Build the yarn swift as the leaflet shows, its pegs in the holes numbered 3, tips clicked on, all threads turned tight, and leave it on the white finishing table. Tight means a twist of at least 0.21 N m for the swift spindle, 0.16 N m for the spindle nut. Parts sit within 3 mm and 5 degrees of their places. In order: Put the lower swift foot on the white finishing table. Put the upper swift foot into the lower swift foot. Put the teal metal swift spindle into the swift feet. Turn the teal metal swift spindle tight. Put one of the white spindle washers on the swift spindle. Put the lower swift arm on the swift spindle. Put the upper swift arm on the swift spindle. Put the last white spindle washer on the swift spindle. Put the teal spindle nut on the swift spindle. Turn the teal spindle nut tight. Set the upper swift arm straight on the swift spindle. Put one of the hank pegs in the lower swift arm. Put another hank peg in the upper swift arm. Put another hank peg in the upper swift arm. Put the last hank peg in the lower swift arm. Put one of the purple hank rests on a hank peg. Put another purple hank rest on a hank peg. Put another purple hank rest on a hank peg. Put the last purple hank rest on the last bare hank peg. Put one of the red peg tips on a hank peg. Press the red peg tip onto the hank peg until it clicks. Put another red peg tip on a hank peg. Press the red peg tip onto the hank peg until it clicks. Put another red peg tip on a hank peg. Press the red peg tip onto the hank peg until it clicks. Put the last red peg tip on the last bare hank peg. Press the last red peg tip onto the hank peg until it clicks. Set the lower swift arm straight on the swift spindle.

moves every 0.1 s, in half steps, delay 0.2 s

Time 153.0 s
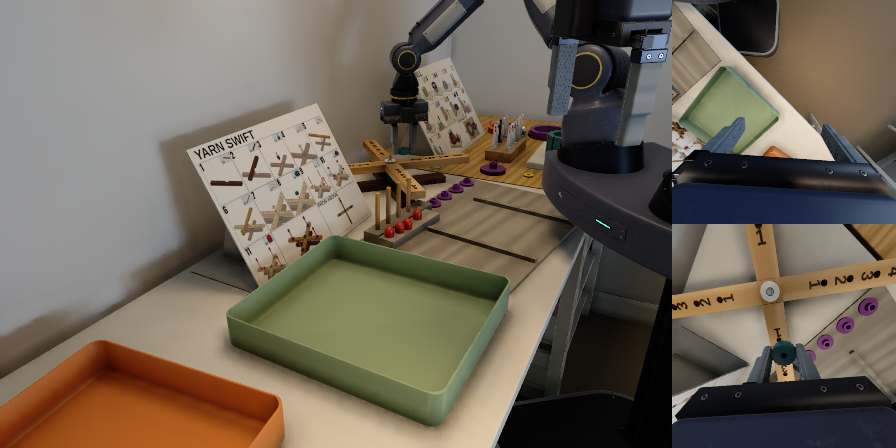C525 R534604583500600499599500517033e593492582 L559536385500600500516500401110e636469399

R489524536500494500500
R496516515
hold
R502498499
hold
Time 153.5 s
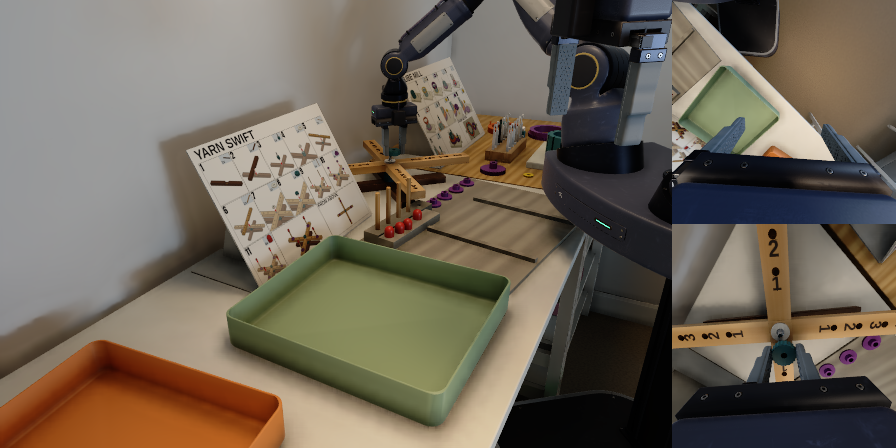C525 R531609595500600499597500523033e590500589 L559536385500600500516500401110e636469399

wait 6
R502498496
hold
hold
hold
hold
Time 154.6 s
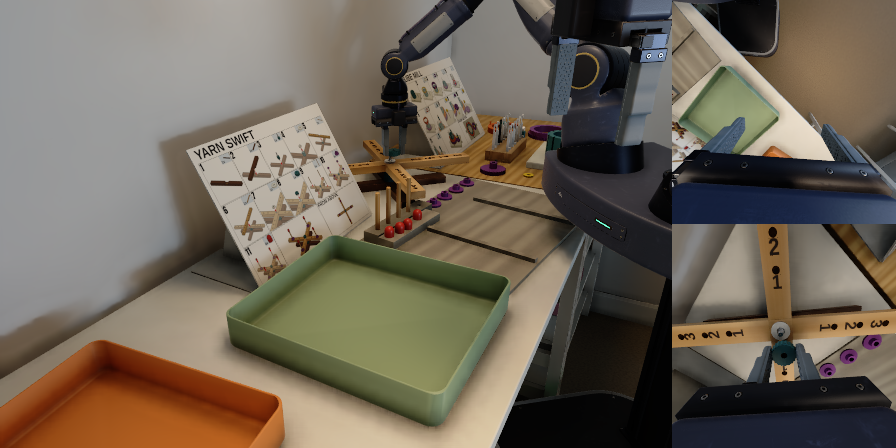C525 R531609595500600499597500523033e590500588 L559536385500600500516500401110e636469399

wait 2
R498498514501498502500
R492500526503498500500
R492504526
R493506518
R499508508501500502500
R501508502
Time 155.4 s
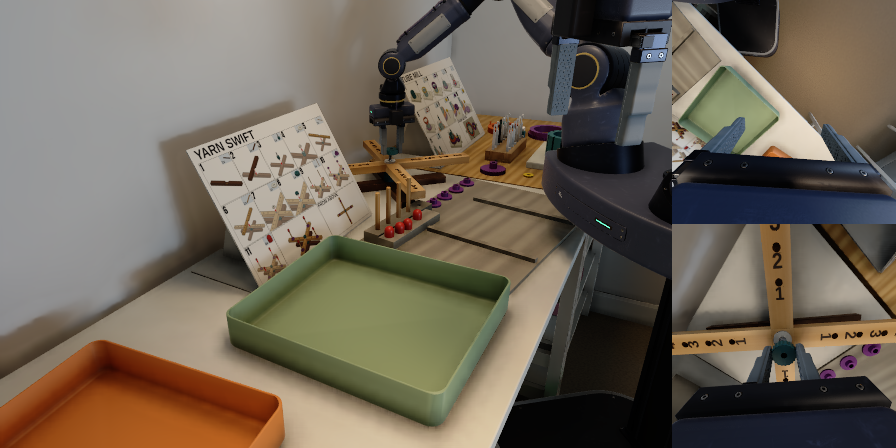C525 R529609599500600500597500524033e589501589 L559536385500600500516500401110e636469399

R503510500
R502512499
R502508499
R502502499
hold
